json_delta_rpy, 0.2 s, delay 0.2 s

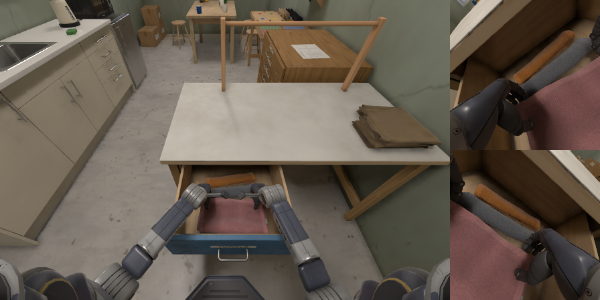R 480 -135 649, -13 4 -99, 99 3 -13, 44, tips 15 17 124, 21 77 126, 4 76 125, -13 77 122, -28 79 109. L 480 79 650, -13 -5 -99, -99 -2 13, 45, tips 15 -17 124, 21 -77 125, 4 -76 125, -13 -76 121, -27 -78 109. Base. Head 0 48. Camera 112 0 1414, 67 0 -74, 0 -100 0

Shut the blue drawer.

{"right": {"position": {"x": 0.4, "y": 0.1, "z": 2.3}, "rotation": {"roll": 0.3, "pitch": -0.4, "yaw": 0.0}}, "left": {"position": {"x": -0.1, "y": 0.0, "z": 2.5}, "rotation": {"roll": 0.0, "pitch": -0.4, "yaw": 0.0}}}
